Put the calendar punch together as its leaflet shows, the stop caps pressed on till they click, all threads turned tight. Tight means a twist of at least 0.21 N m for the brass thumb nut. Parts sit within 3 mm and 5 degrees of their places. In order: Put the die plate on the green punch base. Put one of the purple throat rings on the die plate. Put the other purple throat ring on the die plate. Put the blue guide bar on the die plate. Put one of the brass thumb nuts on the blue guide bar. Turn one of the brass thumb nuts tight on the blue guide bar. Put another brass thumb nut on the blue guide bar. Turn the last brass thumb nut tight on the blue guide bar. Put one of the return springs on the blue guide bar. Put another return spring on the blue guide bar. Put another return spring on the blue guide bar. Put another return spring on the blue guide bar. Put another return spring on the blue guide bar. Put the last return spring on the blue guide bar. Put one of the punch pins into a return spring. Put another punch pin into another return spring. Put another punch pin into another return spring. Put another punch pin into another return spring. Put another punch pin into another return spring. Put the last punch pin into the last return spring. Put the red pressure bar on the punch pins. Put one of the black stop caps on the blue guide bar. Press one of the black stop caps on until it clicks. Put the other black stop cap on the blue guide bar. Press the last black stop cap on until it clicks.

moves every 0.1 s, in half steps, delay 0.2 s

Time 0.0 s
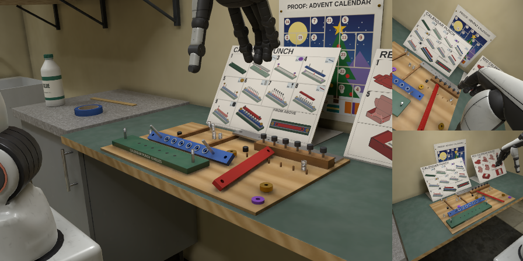C515 R514520445500600501574500567136t521485675i530648677m506649678r482650673l460647646e392472414

hold
Ri499500500m500498500
Ri497500500m500473498r500485502l500497502
Ri494500500m501437479r501441491l502469509
Ri493500499m502423446r502417458l509424494
Rm503446439r503430425l510414454
Rm502478457r502469435l506446436
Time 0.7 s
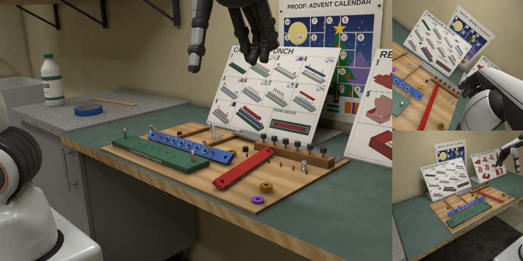C515 R514520445500600501574500567118t521485675i525648677m506599666r483607670l462626654e392472414

Rm501495484l501487452
R500500500m500498491r501500491l499502479
Rm500500494r501500497l501500495
Rl501499496 B495501500
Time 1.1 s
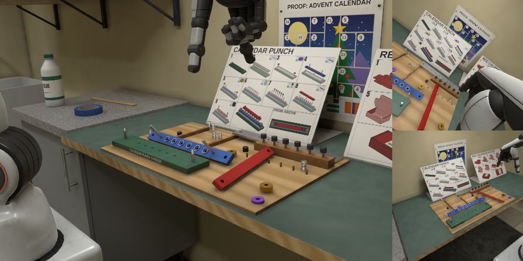C515 R514520445500600501574500567097t521484675i522643678m509562611r485557596l469555591e392472414

Rl501500497 B483504500
B471508500
Rl501501499 B466509500
B474506500
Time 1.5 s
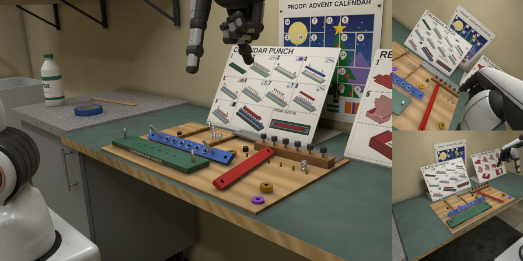C515 R511521443499600500574500567097t521484675i522643678m509562606r486557594l469555585e386472411

hold
hold
hold
hold
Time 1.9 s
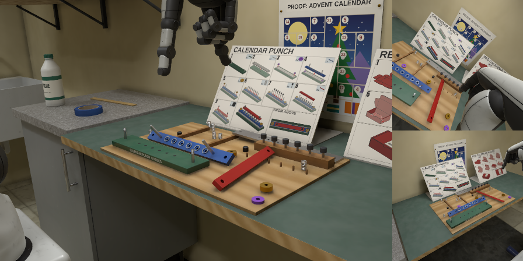C515 R502520438501600501574499567097t521484675i522643678m509562606r486557594l470555585e379472408

hold
hold
hold
R512500523t500503501i500499500
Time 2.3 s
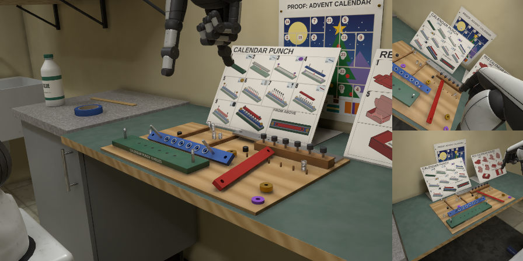C515 R503521439500600501574500567097t521484675i522643678m509562606r486557594l470555585e380472408

R526500552t500509501i500493500
R541502575t500511501i500491499
R546502586t500512500i500492499
R549508593t500512500i500492499
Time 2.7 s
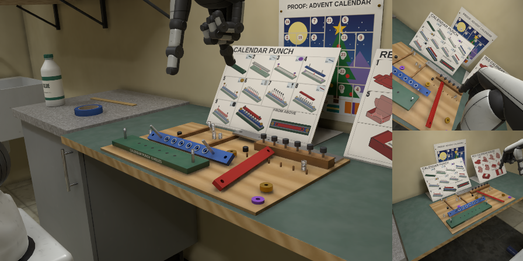C515 R506521446499600500574500567087t522491677i522637679m509562606r486557594l470555585e386471407

R550516595504500499500t500513500i500488500
R548526591t500513500i500487500
R547534587t500512500i500487500
R544542586505500496500t500511500i500488492
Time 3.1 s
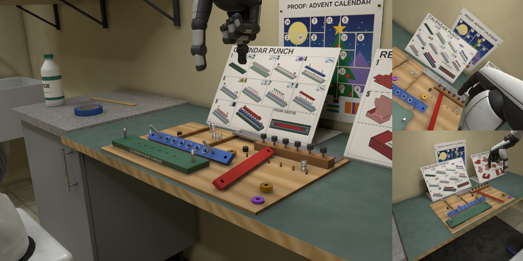C515 R517523467498600500574501567065t522506677i522623678m509562606r486557594l470555585e401471410

R544548584t500510497i500488486
R543554581t500509491i501489480
R541560577505500496500t500510483i500496491
R538564574i501498493
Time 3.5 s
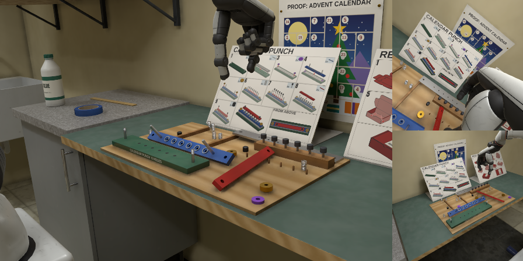C515 R527533486499600501574500567041t522521675i522606667m509562606r486557594l470555585e415473417

R537568572506500498500t500504490
R536572568t500502499i500499500m500500499
R535574564t501505499i501496500m500500497r500500498l500500498
R533574565t501501498i500499499m500499500r499500500l500500499
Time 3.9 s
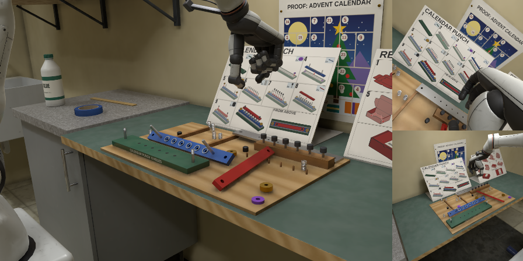C515 R536548502498600503574499567031t522530658i523602657m509562606r486557594l470555585e427478425

R532572561t500502500i500497498m500500499r500500499l500500499
R528562550t501499497i500502500m500500501r500500501l500500501
R521546537i500502500
R511522520m500500501
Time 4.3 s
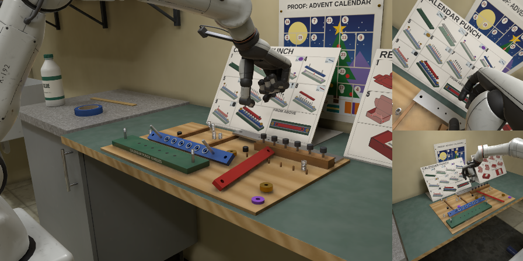C515 R542562515498600503574499567027t523532657i523599656m509561605r486557593l470555584e436483432

R502504506503500497500
R499496498
hold
hold
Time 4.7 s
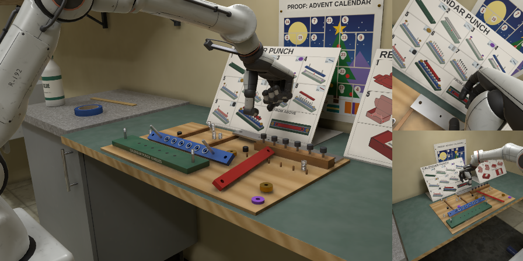C515 R545569521500600504574497568028t524532655i523601656m509562605r486557594l470555585e439486436

hold
R499496498
hold
hold
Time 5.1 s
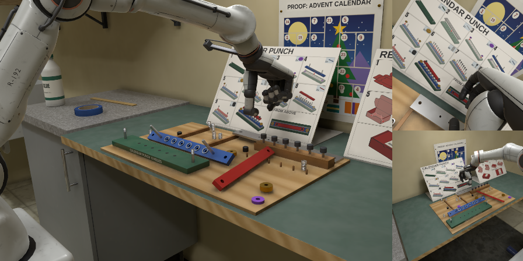C515 R545569521500600504574497567028t524532655i523601656m509562605r486557594l470555585e439486436

R499498496
hold
hold
R500502500
R500516500e501520502
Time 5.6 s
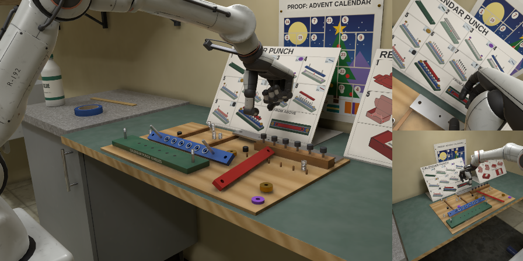C515 R545568520500600505574497567028t524532655i523601656m509562605r486557594l470555585e439486436

R497534499e500536500
R497544499e500544500
R499538498e500542500
R499528498e500536500
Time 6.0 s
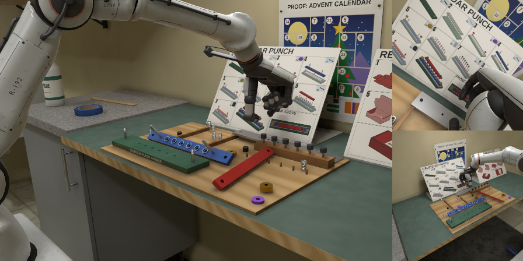C515 R545574520500600504574497567028t524532655i523601656m509562605r486557594l470555585e439490436

R499512498e500520500
hold
R497498499
hold
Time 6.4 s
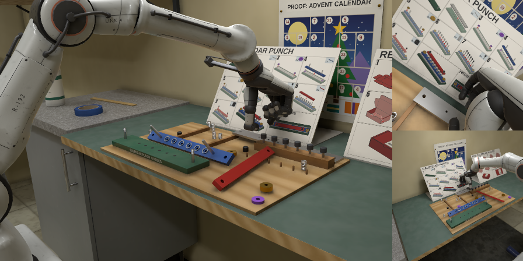C515 R545579520500600505574497567028t524532655i523601656m509562605r486557594l470555585e439497436

hold
R497514497502502499500
R496526493
R496520495501502502500
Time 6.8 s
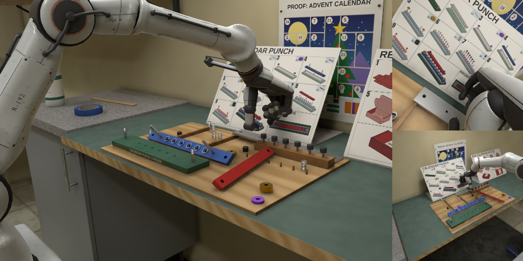C515 R545581520500600505574497567028t524532655i523601656m509562605r486557594l470555585e439497436

hold
hold
R499510498
R499524496
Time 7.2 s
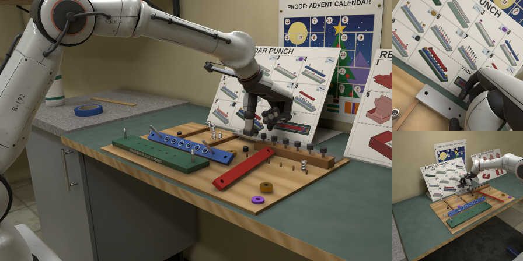C515 R545583520499600505575497566028t524532655i523601656m509562605r486557594l470555585e439497436

R497530497
R497524499501500497500
R499514498
hold
